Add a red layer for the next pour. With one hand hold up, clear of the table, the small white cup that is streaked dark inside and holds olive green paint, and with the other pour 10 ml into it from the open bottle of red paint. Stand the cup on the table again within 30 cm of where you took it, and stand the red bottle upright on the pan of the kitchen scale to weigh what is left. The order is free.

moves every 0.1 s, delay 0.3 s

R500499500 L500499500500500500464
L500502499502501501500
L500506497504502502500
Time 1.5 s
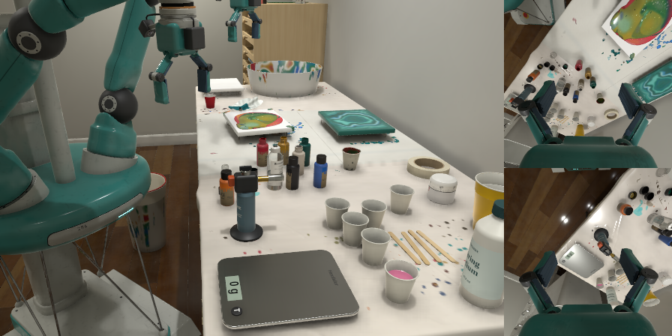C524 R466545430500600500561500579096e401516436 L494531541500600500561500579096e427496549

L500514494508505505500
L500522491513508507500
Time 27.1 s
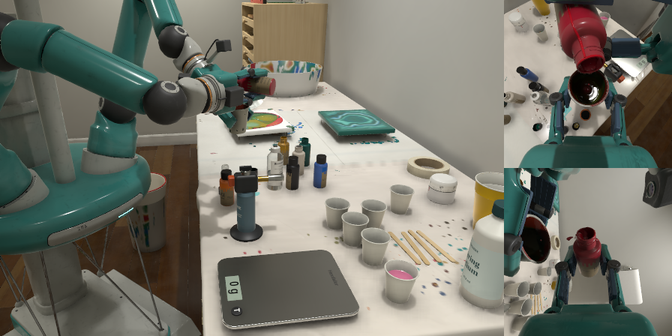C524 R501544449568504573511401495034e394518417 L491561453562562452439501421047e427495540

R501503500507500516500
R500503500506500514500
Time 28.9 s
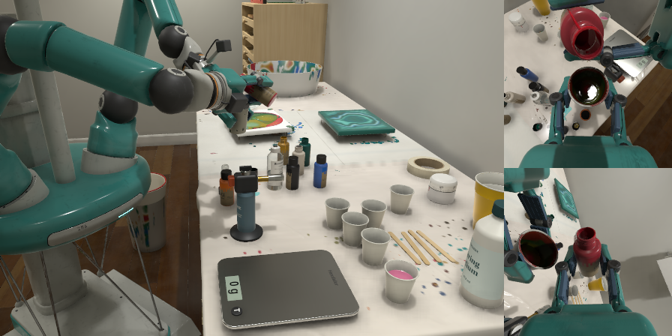C524 R502547449564517575546413480034e396519417 L491561453562562452439501421047e427495540

R504501500504500512500
R505501500506500515500
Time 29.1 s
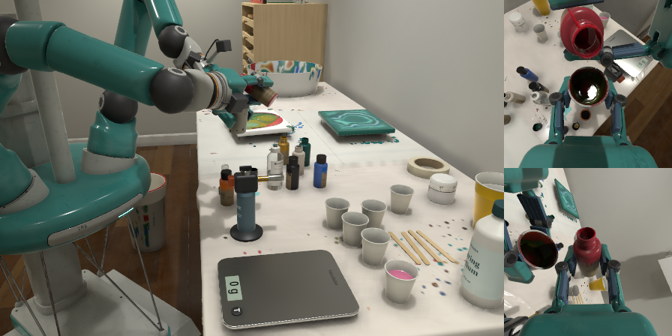C524 R502547449564517575548415479034e396519417 L491561453562562452439501421047e427495540

R505501499507500516500
R504502499507500517500
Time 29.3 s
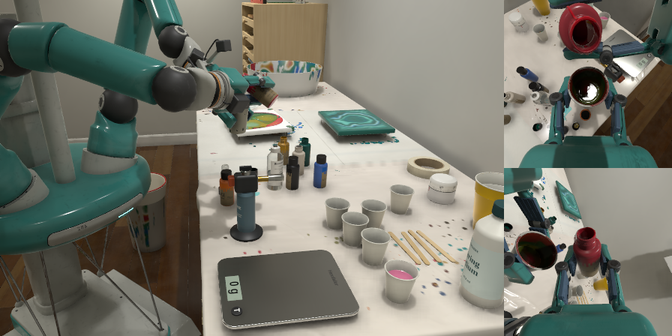C524 R503547449562520576554419477034e397520418 L491561453562562452439501421047e427495540

R504502499507500518500 L501499501
R504503498507501517500 L506500503499499500500
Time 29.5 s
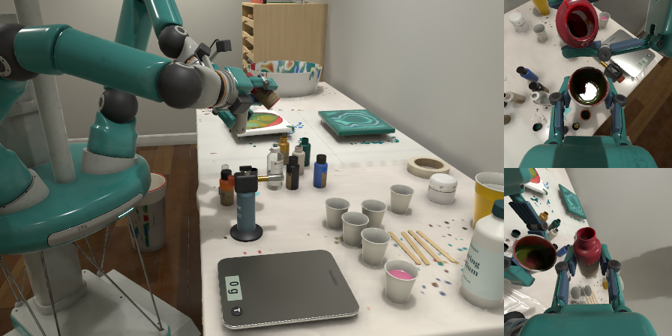C524 R504547449560523577563427473034e399522418 L491561453562562452439501421047e427495540

R504505495507502517500 L513501505499496500500
R504508487507504516500 L525503509500493500500
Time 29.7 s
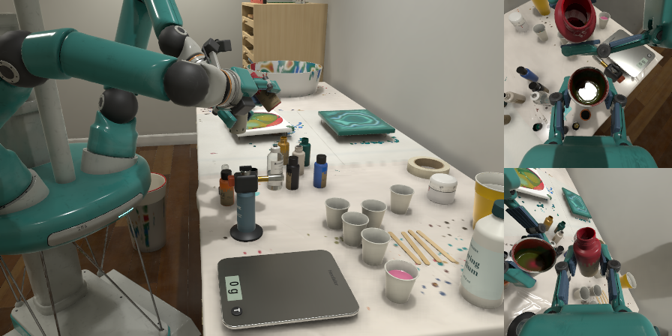C524 R505548448556526578572437470034e402525418 L491561453562562452439501421047e427495540

R505511479507507515500 L536506512500490500500
R506515472507510514500 L546508516500488500500
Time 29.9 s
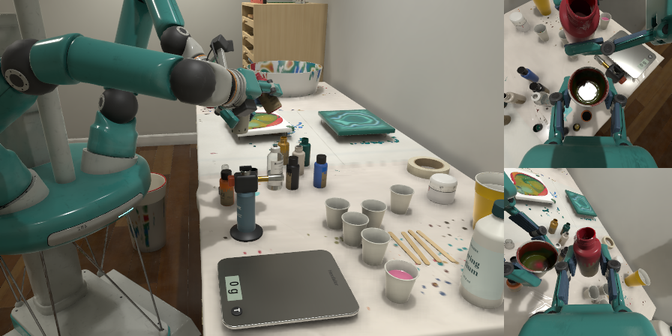C524 R506549448554529579579448466034e405528419 L493562454563561452440500420047e427495540

R507518468507512513500 L551509520500486500500
R507519464508513512500 L553510523500485500500
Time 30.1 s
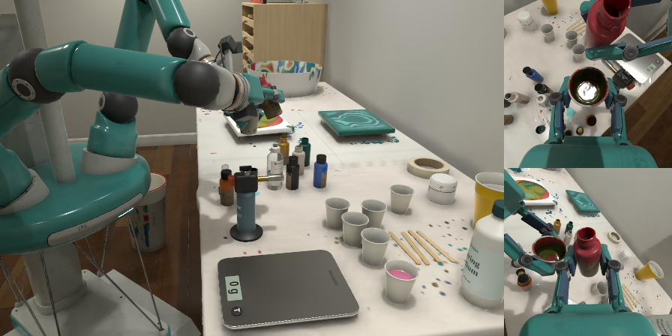C524 R507551444553531579583460461034e407532418 L499563456566562456445500417047e429495538

R507520463508513511500 L553511524500484499500
R507520461508513510500 L552511526500483499500
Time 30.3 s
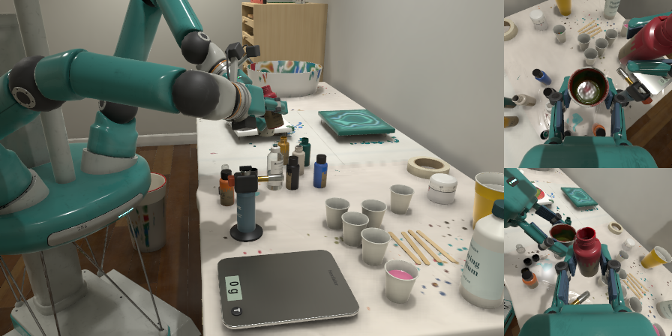C524 R508555438556533576583471452034e407535416 L510565459569562463453500412047e433496535

R507521460507513509500 L551511528501483499500
R506523458506514507500 L549512530501482499500
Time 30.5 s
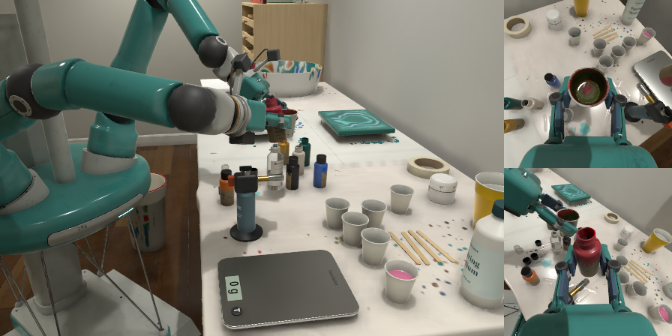C524 R510560430560533573580482442034e407538413 L521568464573562471463499407047e438498532

R506525456505516505500 L546512532500482499500
R505527453503517503500 L542512535500481500500
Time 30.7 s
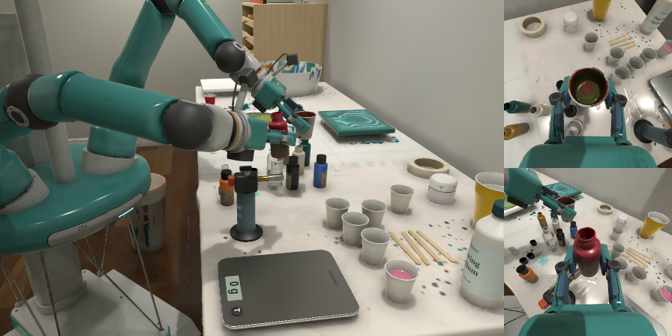C524 R511565421565533569575491434034e407541410 L533571470576562480475500403047e444501529

R504529451501518501500 L539513537500481500500
R504531452500517500500 L535513538500481499500
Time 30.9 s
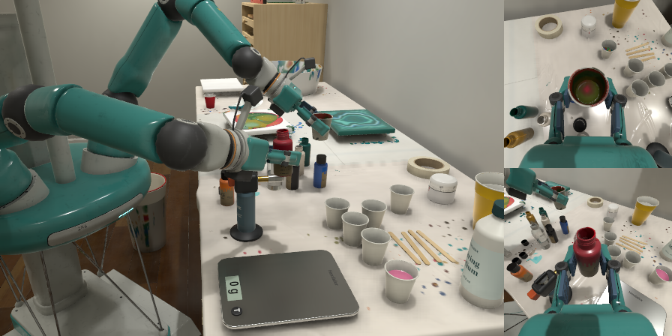C524 R513570412570534563567498426034e407545407 L544574476578562491488500401047e450505526

R503534457499515500500 L531513540500481499500
R502536468499512500500 L526513541500481499500
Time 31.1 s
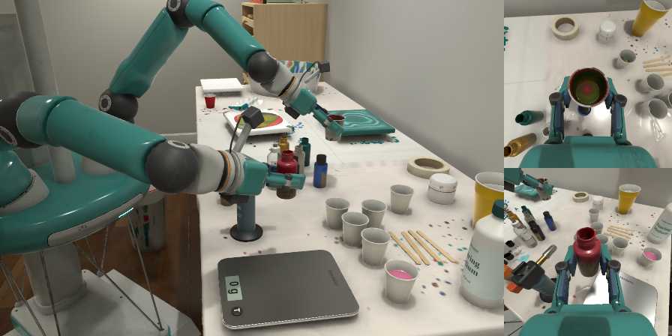C524 R514576401577534554557500418034e406547403 L553577483578562502502500400047e455509524

R501536479500508500500 L523515540500482499500
R501533490500504500500 L518520535500484500500
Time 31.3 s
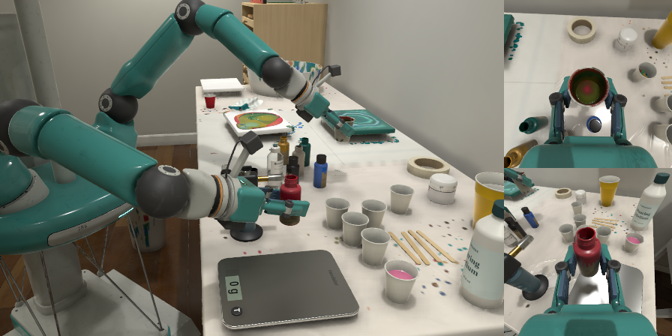C524 R514584391583534544547500412034e404549400 L560580491578562512515500401047e460514522

R500528496 L513527529500487500500
R499520500 L508532519501491499500
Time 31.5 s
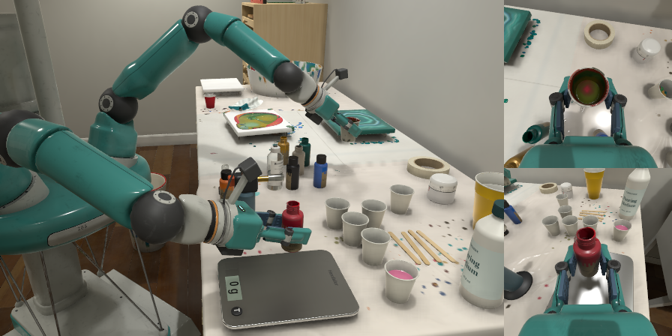C524 R515590386586534538541500409034e404553398 L565583498576562520526500403047e465518522

R499513501 L504535510501495499500
R499507501 L501533504
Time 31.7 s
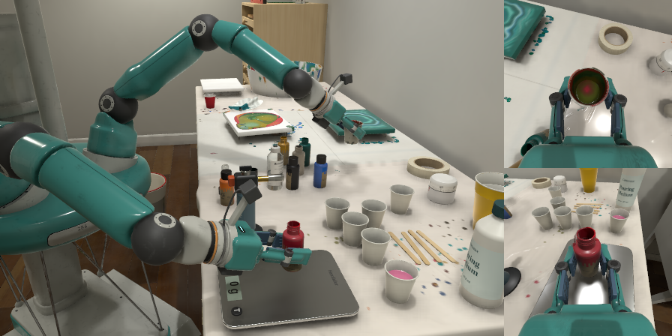C524 R515599383587534536538500407034e404558397 L570589507572562531540500408047e469524521

R499504500 L499527501
L498520501
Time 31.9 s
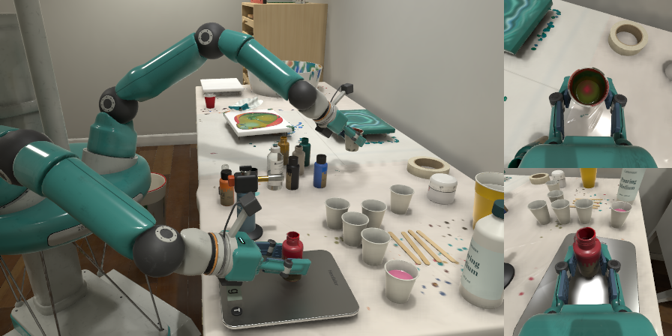C524 R515604383587534536538500407034e405561397 L572597511570561536545500411047e472529520

L499513500
L499508500
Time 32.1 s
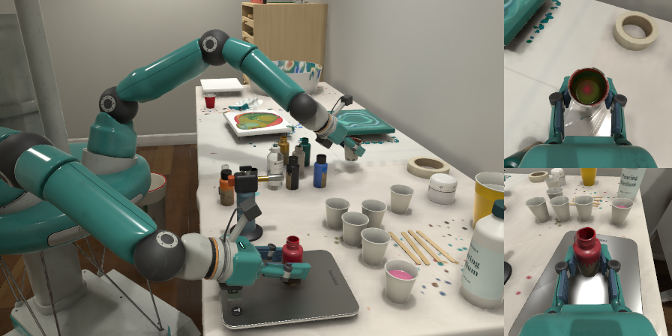C524 R515606383587534535538500407034e405562397 L572604511570561536546501411047e475533520

R500499501500500500530 L499504500499500500524
hold
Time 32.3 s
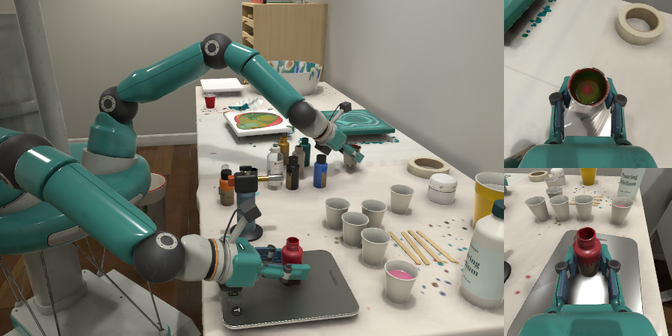C524 R515606383587534535538500407034e405563397 L572608511570561536546501411047e476535519

hold
L500499500
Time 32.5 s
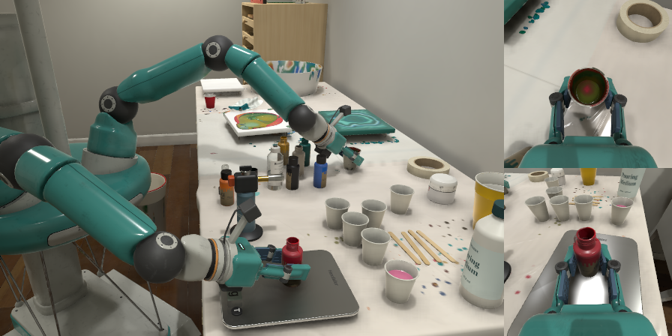C524 R515606383587534535538500407034e405563397 L572610511570561536546500411047e477537519

hold
hold
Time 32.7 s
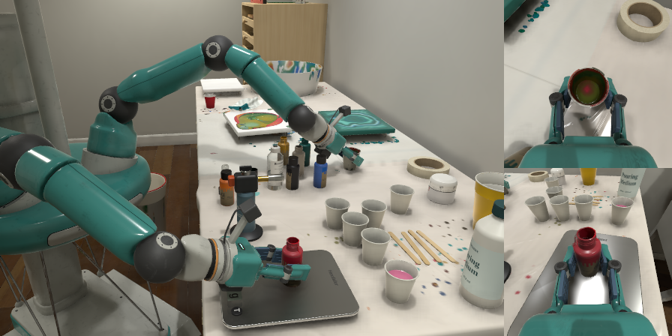C524 R515606383587534535538500407039e405563397 L572610511570562536546500411049e477537519

hold
R499498500
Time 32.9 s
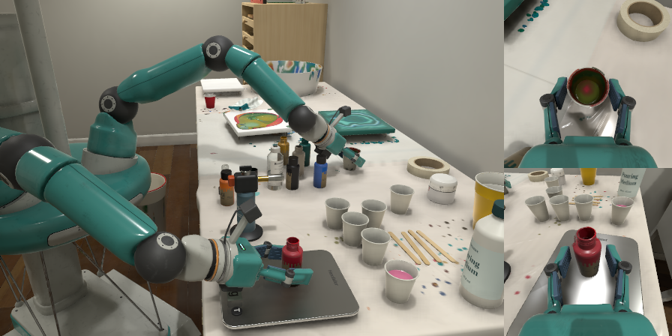C524 R515606383587534535538500407063e405563397 L572610511570562536546500411070e477537519

hold
hold
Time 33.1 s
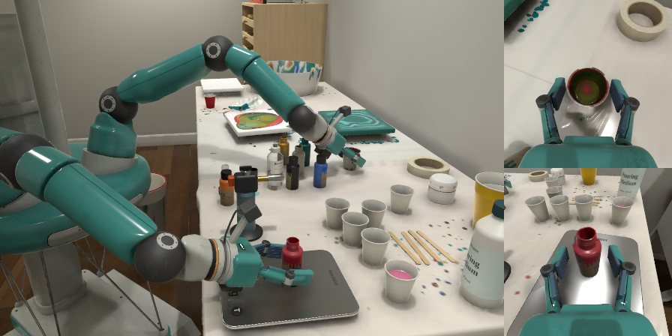C524 R515606383587534535538500407064e405563397 L572610511570562536546500411071e477537519

hold
R498496500 L498496500
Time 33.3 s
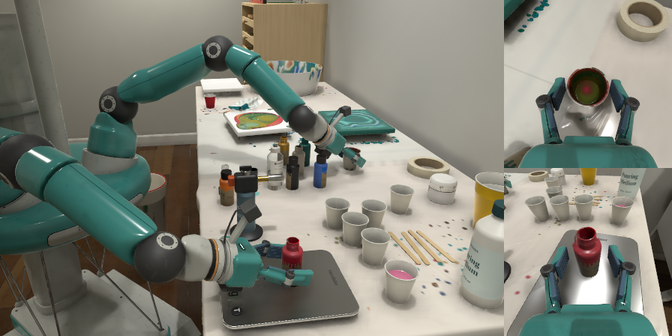C524 R515606383587534535538500407064e405563397 L572610511570562536546500411071e477537519

R495493499 L495493498
R490486496 L490486495
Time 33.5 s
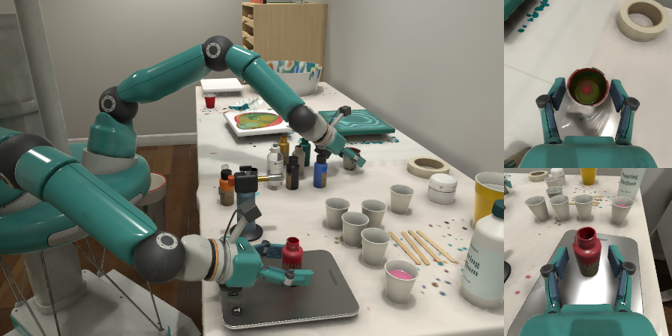C524 R515606383587534535538500407064e405563397 L572610511570562536546500411071e477537519

R484479493 L485479492
R478468490 L479469489
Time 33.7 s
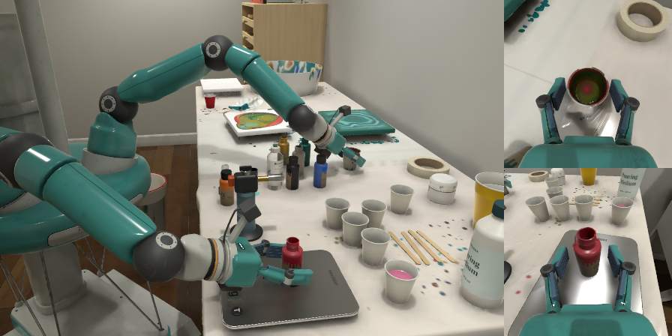C524 R514605383587534536538500407064e405562396 L571610511570562536546500411071e477537519

R475461490 L476461488
R476459491 L477459489
